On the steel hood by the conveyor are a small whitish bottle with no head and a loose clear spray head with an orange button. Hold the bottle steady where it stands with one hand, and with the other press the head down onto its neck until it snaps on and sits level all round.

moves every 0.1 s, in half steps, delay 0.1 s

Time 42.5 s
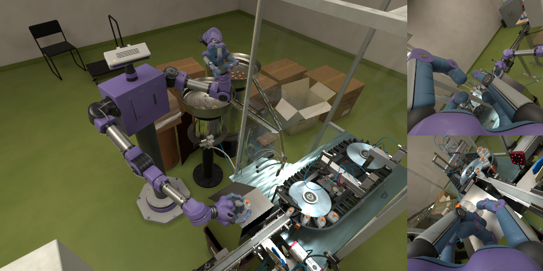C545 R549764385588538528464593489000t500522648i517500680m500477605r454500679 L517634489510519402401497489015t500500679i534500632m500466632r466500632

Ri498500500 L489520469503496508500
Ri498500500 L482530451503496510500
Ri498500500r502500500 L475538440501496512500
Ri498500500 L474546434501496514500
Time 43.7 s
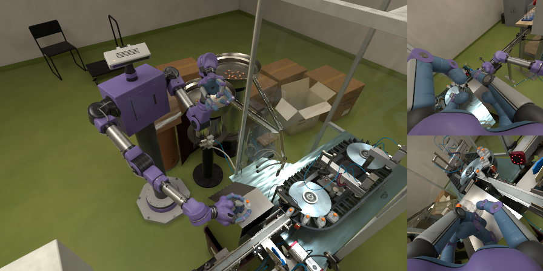C545 R549763385588538528464593489000t500521648i516500682m500477604r456500679 L514663448514539409410467472015t500500679i534500632m500466632r466500632

L550568403528480520500
L552570405528480520500
L551574409526480520500
Ri495499498r499500500 L551578413524480520500
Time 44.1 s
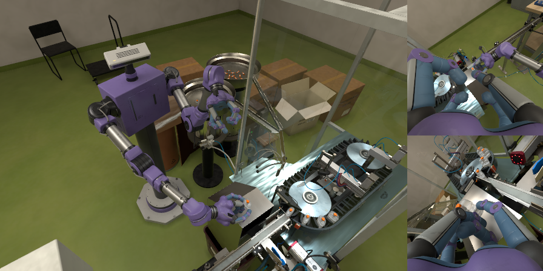C545 R549764385588538528464593489000t500521648i515501681m500477605r457500679 L524679428517560422421461453015t500500679i534500632m500466632r466500632

L551582417520480520500
Ri496499498 L554584421518482519500
Ri498500499 L556588425516482519500
L554590427515482517500
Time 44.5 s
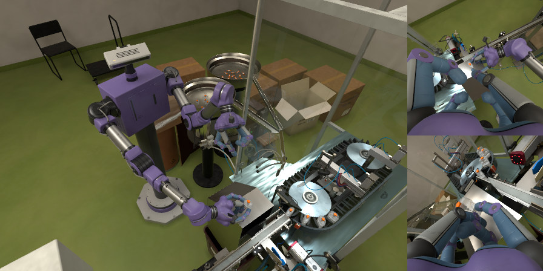C545 R549764385588538528464593489000t500521648i510500679m500477604r456500679 L534697411516574435434459437015t500500679i534500632m500466632r466500632

L551586435513484517500
L545580444509486515500
L542574452507486513500
L537570461505486512500
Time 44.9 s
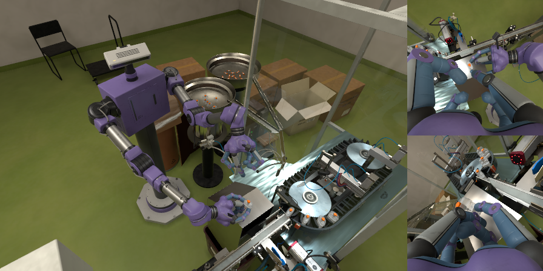C545 R549764385588538528464593489000t500521648i510500679m500477605r456500679 L543716398512583446446459426015t500500679i534500632m500466632r466500632

L532564469505486510500
L528564478503486510500
L525564484503486508500
L519562492502488506500
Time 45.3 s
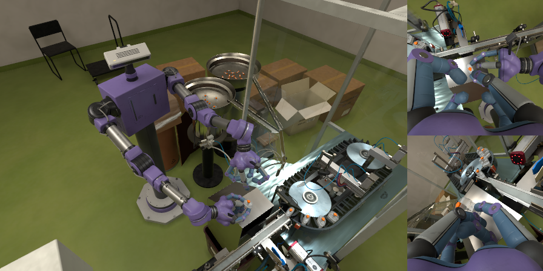C545 R549764385588538528464593489000t500522648i510500679m500477604r456500679 L547730391510587451457460419015t500500679i534500632m500466632r466500632

L514556497500492504500
L512550499
L508544499
L504530500500498500500
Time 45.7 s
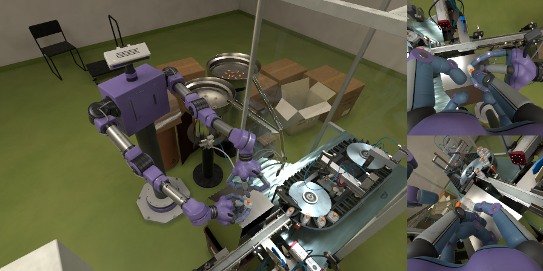C545 R549764385588538528464593489000t500521648i510500679m500477604r456500679 L549742391510588453462460417015t500500679i534500632m500466632r466500632

R500500500 L502522502
L502510500
hold
L500498500
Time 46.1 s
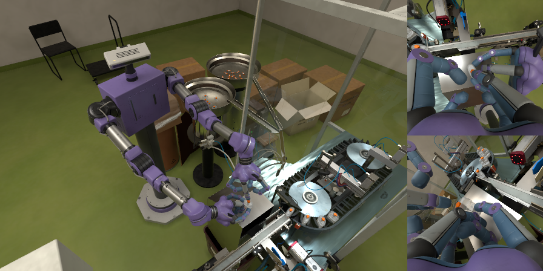C545 R549764385588538528464593489000t500522648i510500679m500477604r456500679 L550746391510588453462460417015t500500679i534500632m500466632r466500632

hold
Rt500505494
hold
L502500498
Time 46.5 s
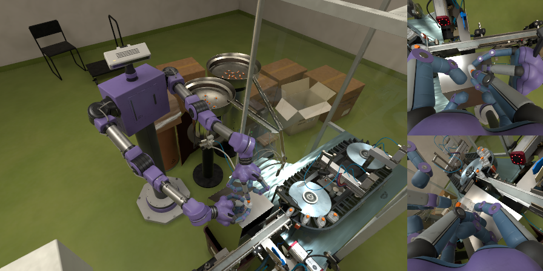C545 R549764385588538528464593489000t500521649i510500679m500477604r456500679 L549746391510588453462460417015t500500679i534500632m500466632r466500632

L506502498
Rt500504495 L510506497
L508512499
L506512499
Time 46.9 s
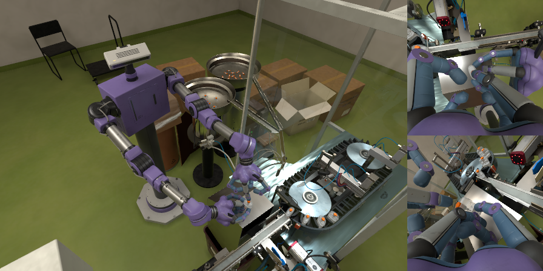C545 R549764385588538528464593489000t500522648i510500679m500477604r456500679 L551747390510588453462460417015t500500679i534500632m500466632r466500632

Rt500505494 L502514500
L502510500
L500512500
L500510500
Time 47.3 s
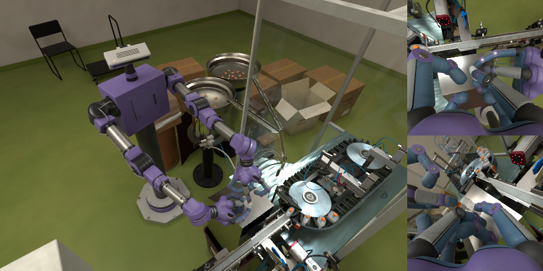C545 R549764385588538528464593489000t500521649i510500679m500477604r456500679 L551750390510588453462460417015t500500679i534500632m500466632r466500632

hold
hold
Rt500504495
hold
Rr502500500 L500506500500500500500
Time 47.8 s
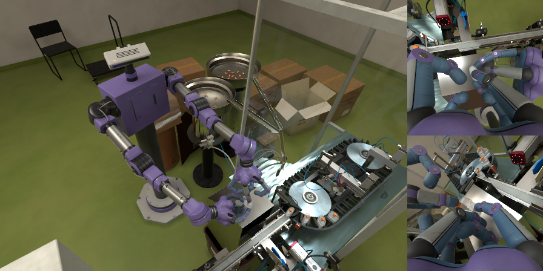C545 R549764385588538528464593489000t500522648i510500679m500477604r456500679 L551750390510587453462459417015t500500679i534500632m500466632r466500632

Rt500505494
hold
hold
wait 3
Rt500504495
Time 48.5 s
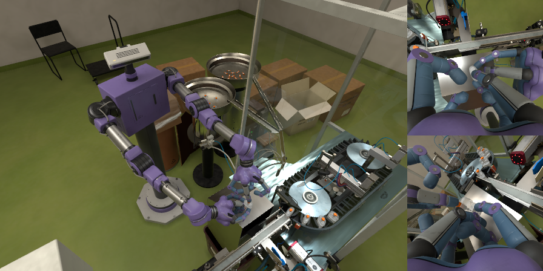C545 R549764385588538528464593489000t500521648i509500678m500477604r457500679 L551750390510587452462459417015t500500679i534500632m500466632r466500632

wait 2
Rt500505494i497500498
hold
Ri498500499
hold
Ri498500499r501500500
Ri497500498r502500500
Rt500504495
Ri496499498r503500500
hold
Ri496499498
Rt500505494r503500499
Rr502500499
Rr501500499
L498510500t500500501
